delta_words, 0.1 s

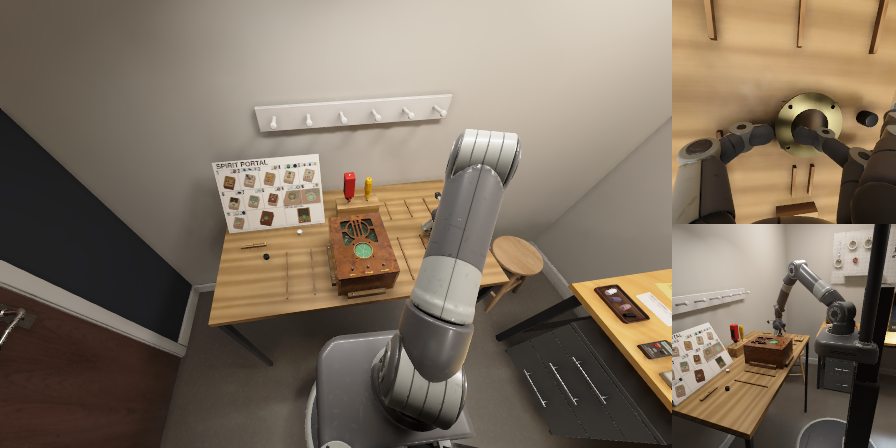R 446 807 630, 12 98 16, 98 -14 13, 24, tips 0 -25 158, 30 125 157, 0 23 160, -30 125 157. Base. Head -5 50. Camera 823, 0 77 64, 100 0 0

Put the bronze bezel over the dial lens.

R left 1 down 2 away 1 tipaway 0 open 1t500499500i500500500m500500500r500500500 B500500500 E500500
